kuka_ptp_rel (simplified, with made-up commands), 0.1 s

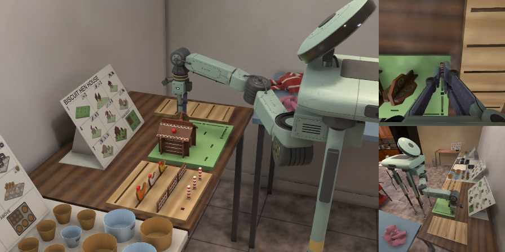R joints 64 100 -83 56 -85 102 -8, 754 -379 69, -1 1 -100, 3 -100 -1, 6. Torso joints 555. Base. Camera 116 1370 926, 29 -85 -45, -95 -33 1

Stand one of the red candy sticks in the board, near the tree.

PTP_REL {A1 0.13, A2 -0.22, A3 -0.09, A4 0.28, A5 -0.08, A6 -0.22, A7 0.11}
GRIP(4.7)
